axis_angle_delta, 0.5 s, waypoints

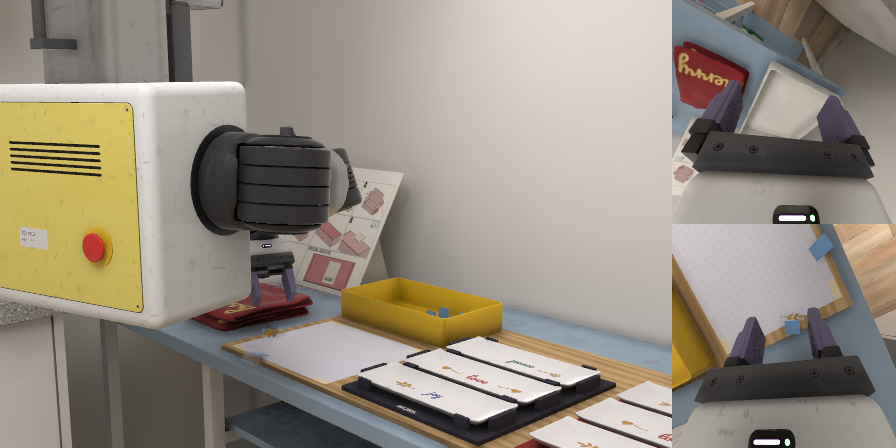R 473 108 84, -38 -52 -76, -80 59 0, 54. L 407 450 236, 0 0 -100, 0 100 0, 94. Base. Camera -752 -802 475, 83 53 -17, 53 -85 -1

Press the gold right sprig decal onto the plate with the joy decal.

right position: -1.3 -0.1 -2.2; rotation: -0.96 0.20 -0.20 1.1
left position: 0.0 -0.1 0.0; rotation: -0.99 0.07 0.09 0.1
base: 0.0 0.0 0.0
